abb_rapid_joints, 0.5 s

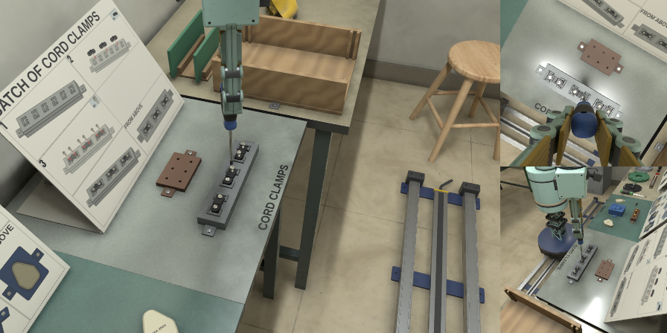R joints 45 41 90 0 49 -68, 622 -603 225, 0 -1 -100, 39 -92 1, 32. Torso joints 145. Camera 394 28 726, 21 -67 -71, -96 -29 0
MoveAbsJ [45.5,40.7,90.2,-0.3,48.8,-68.0], vmax, fine, tool0;
g_MoveTo 31.9;
Set_torso [145.4];

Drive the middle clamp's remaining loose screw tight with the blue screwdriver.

MoveAbsJ [45.6,41.2,89.4,0.0,49.1,-114.5], vmax, fine, tool0;
g_MoveTo 0.0;
